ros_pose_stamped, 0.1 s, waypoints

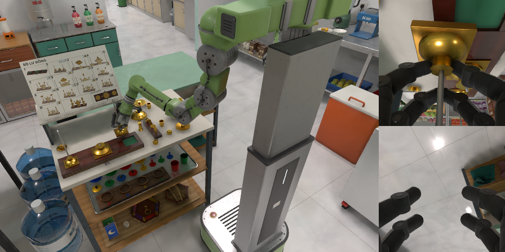R 390 -464 233, 22 -10 -97, 42 91 0, 45, tips 18 -31 147, 18 31 147, -18 30 147, -18 -31 147. L 507 510 110, 5 56 -82, -100 7 -1, 17, tips 19 16 145, 18 -17 145, -18 -5 146, -18 4 146. Base. Camera -589 724 901, 68 -41 -61, -53 -85 -3
right_pose: {position: {x: 0.3902, y: -0.4642, z: 0.2334}, orientation: {x: 0.213, y: 0.969, z: -0.027, w: 0.120}}
right_gripper: {position: 0.0454}
right_thumb: {thumb_x: 0.0184, thumb_y: -0.0308, thumb_z: 0.1465}
right_index: {index_x: 0.0184, index_y: 0.0306, index_z: 0.1465}
right_middle: {middle_x: -0.0184, middle_y: 0.0305, middle_z: 0.1466}
right_ring: {ring_x: -0.0184, ring_y: -0.0312, ring_z: 0.1466}
left_pose: {position: {x: 0.5069, y: 0.5099, z: 0.1103}, orientation: {x: -0.654, y: 0.696, z: 0.199, w: 0.220}}
left_gripper: {position: 0.0171}
left_thumb: {thumb_x: 0.0191, thumb_y: 0.0159, thumb_z: 0.1453}
left_index: {index_x: 0.0184, index_y: -0.0172, index_z: 0.1453}
left_middle: {middle_x: -0.0184, middle_y: -0.0049, middle_z: 0.1456}
left_ring: {ring_x: -0.0184, ring_y: 0.0040, ring_z: 0.1459}
base: {forward: 0.0000, left: 0.0000, turn_left: 0.000}

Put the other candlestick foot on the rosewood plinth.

right_pose: {position: {x: 0.3895, y: -0.4634, z: 0.2332}, orientation: {x: 0.213, y: 0.969, z: -0.024, w: 0.120}}
right_gripper: {position: 0.0458}
right_thumb: {thumb_x: 0.0184, thumb_y: -0.0310, thumb_z: 0.1466}
right_index: {index_x: 0.0184, index_y: 0.0309, index_z: 0.1466}
right_middle: {middle_x: -0.0184, middle_y: 0.0308, middle_z: 0.1466}
right_ring: {ring_x: -0.0184, ring_y: -0.0315, ring_z: 0.1466}
left_pose: {position: {x: 0.4740, y: 0.4951, z: 0.1103}, orientation: {x: -0.674, y: 0.677, z: 0.206, w: 0.213}}
left_gripper: {position: 0.0029}
left_thumb: {thumb_x: 0.0187, thumb_y: -0.0137, thumb_z: 0.1282}
left_index: {index_x: 0.0184, index_y: 0.0242, index_z: 0.1191}
left_middle: {middle_x: -0.0184, middle_y: 0.0363, middle_z: 0.1125}
left_ring: {ring_x: -0.0184, ring_y: -0.0372, ring_z: 0.1115}
base: {forward: 0.0000, left: 0.0001, turn_left: 0.000}
